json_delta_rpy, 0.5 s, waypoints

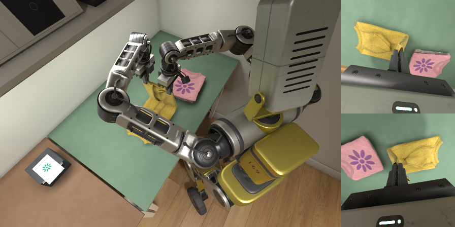R 377 156 972, -2 3 -100, -51 86 4, 3. L 487 222 972, -2 3 -100, 51 -86 -3, 4. Base. Camera -59 379 1595, 45 -23 -86, -49 -87 -2

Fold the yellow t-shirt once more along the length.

{"right": {"position": {"x": 9.0, "y": -22.8, "z": -0.2}, "rotation": {"roll": -0.2, "pitch": 0.0, "yaw": -3.3}}, "left": {"position": {"x": 12.4, "y": -29.2, "z": 0.7}, "rotation": {"roll": -0.1, "pitch": 0.0, "yaw": -3.3}, "grip": 0.06}, "base": {"forward": 0.0, "left": 0.0, "turn_left": 3.8}}
